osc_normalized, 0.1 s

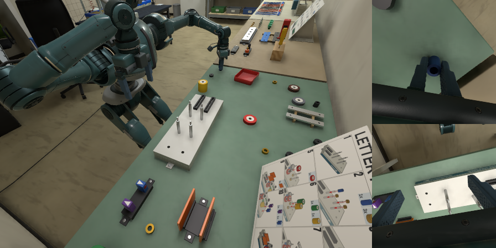R 289 -265 242, 0 0 -100, 0 100 0, 110. L 383 410 22, 1 0 -100, -49 87 0, 20. Base. Camera 663 -638 542, -34 63 -70, 90 44 -5

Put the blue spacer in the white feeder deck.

[0.000, 0.000, 0.000, 0.000, 0.000, 0.000, -1.00, 0.000, -0.004, 0.037, 0.000, 0.000, 0.000, 0.99, 0.000, 0.000, 0.000]
